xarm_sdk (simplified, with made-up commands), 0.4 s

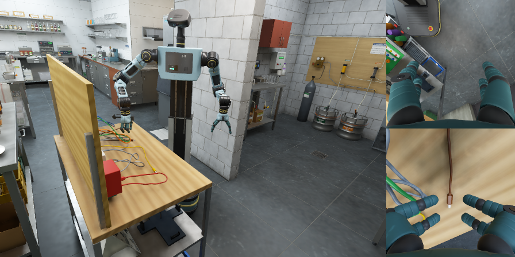R 359 -322 918, -1 1 -100, -99 -13 1, 37, tips 19 -26 111, 19 27 111, -19 26 110, -19 -26 110. L 272 339 952, 0 0 -100, 0 100 0, 112, tips 19 66 131, 19 -66 131, -19 -66 131, -19 66 131. Base. Camera 1671 204 1540, -92 -4 -39, -7 100 5
right.set_servo_cartesian([359.2, -322.0, 917.9, 179.6, 0.4, -82.8])
right.set_gripper_position(280)
right.move_thumb(18.5, -26.3, 110.6)
right.move_index(18.6, 26.7, 111.0)
right.move_middle(-18.6, 26.2, 110.5)
right.move_ring(-18.6, -26.0, 110.3)
left.set_servo_cartesian([271.6, 339.1, 952.5, 179.8, -0.2, 180.0])
left.set_gripper_position(850)
left.move_thumb(18.6, 66.0, 131.1)
left.move_index(18.6, -66.1, 131.0)
left.move_middle(-18.6, -66.1, 131.1)
left.move_ring(-18.6, 66.0, 131.1)
base.move(0.0, 0.0, 0.0)

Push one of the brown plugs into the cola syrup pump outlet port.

right.set_servo_cartesian([361.2, -334.3, 875.3, 179.7, -1.0, -85.3])
right.set_gripper_position(193)
right.move_thumb(18.5, -18.5, 108.9)
right.move_index(18.6, 20.9, 108.8)
right.move_middle(-18.6, 19.0, 108.9)
right.move_ring(-18.6, -18.8, 108.8)
left.move_thumb(18.6, 66.1, 131.0)
left.move_ring(-18.6, 66.1, 131.0)
